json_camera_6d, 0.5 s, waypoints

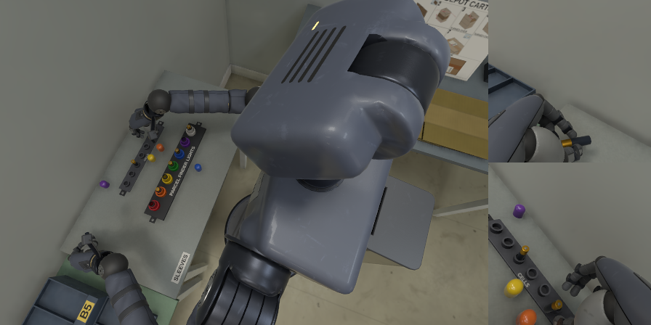R -362 -108 929, 0 33 94, -100 -2 0, 35, tips 16 22 125, 24 72 125, 6 72 125, -10 40 66, -22 39 59. L -526 265 827, -35 -30 88, 87 -45 19, 2, tips 16 -34 125, 16 -57 126, 7 -44 67, -10 -42 60, -21 -40 54. Base. Camera 1777, 0 -34 -94
{"right": {"position": [-0.362, -0.108, 0.929], "rotation": [-0.015, 0.943, -0.331, -1.000, -0.015, 0.001], "gripper": 0.035, "thumb": [0.016, 0.022, 0.125], "index": [0.024, 0.072, 0.125], "middle": [0.006, 0.072, 0.125], "ring": [-0.010, 0.040, 0.066], "little": [-0.022, 0.039, 0.059]}, "left": {"position": [-0.526, 0.265, 0.827], "rotation": [-0.342, -0.838, -0.424, 0.870, -0.453, 0.193], "gripper": 0.002, "thumb": [0.016, -0.034, 0.125], "index": [0.016, -0.057, 0.126], "middle": [0.007, -0.044, 0.067], "ring": [-0.010, -0.042, 0.060], "little": [-0.021, -0.040, 0.054]}, "base": [0.000, 0.000, 0.000]}

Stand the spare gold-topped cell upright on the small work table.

{"right": {"position": [-0.362, -0.109, 0.929], "rotation": [-0.015, 0.943, -0.332, -1.000, -0.015, 0.001], "gripper": 0.035, "thumb": [0.016, 0.022, 0.125], "index": [0.024, 0.072, 0.125], "middle": [0.006, 0.072, 0.125], "ring": [-0.010, 0.040, 0.065], "little": [-0.021, 0.040, 0.059]}, "left": {"position": [-0.534, 0.254, 0.820], "rotation": [-0.226, -0.967, -0.116, 0.934, -0.248, 0.256], "gripper": 0.000, "thumb": [0.017, -0.040, 0.123], "index": [0.017, -0.051, 0.124], "middle": [0.006, -0.044, 0.067], "ring": [-0.010, -0.042, 0.059], "little": [-0.021, -0.040, 0.054]}, "base": [0.000, 0.000, 0.000]}
